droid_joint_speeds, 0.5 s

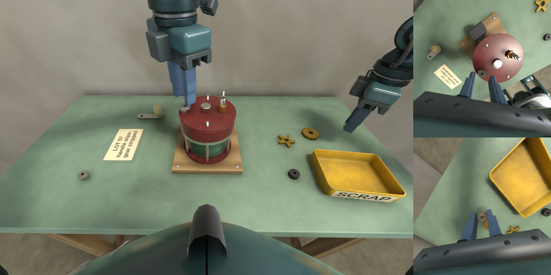R joints 120 68 -113 101 -78 93 -22, 437 -372 71, 0 0 -100, -80 60 0, 22. L joints 121 22 -94 96 -61 94 -156, 407 45 177, 1 0 -100, -76 -65 0, 30. Torso joints 248. Base. Head 0 46. Camera 110 0 357, 70 0 -72, 0 -100 0

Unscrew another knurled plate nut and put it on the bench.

[-0.18, 0.04, -0.07, 0.03, -0.12, -0.21, 0.47, 1.00, 0.00, 0.00, 0.00, 0.00, 0.00, 0.00, 0.00, 0.72, 0.000, 0.000, 0.000, 0.000, 0.00, 0.00]
